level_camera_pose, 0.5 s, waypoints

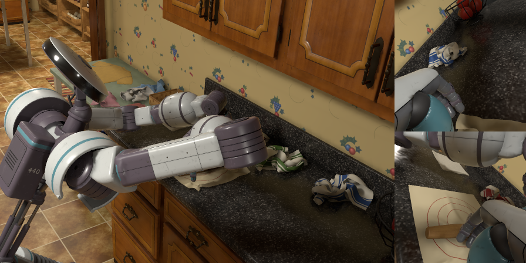R 52 986 1505, 1 100 4, 20 -4 98, 56, tips 21 20 153, 30 96 155, 6 97 154. L 223 985 1608, 3 100 0, -96 3 29, 51, tips 21 -22 153, 30 -94 155, 6 -94 155. Base. Camera 1957, 3 47 88, 100 -6 0
R513747626501600504520496598056t500500500i500500500m500500500 L556746652503600500404503529051t500500500i500500500m500500500 B500500500

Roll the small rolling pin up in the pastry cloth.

R513754626500600504520496598056m500500501 L556755652503600499404503529052t500501500
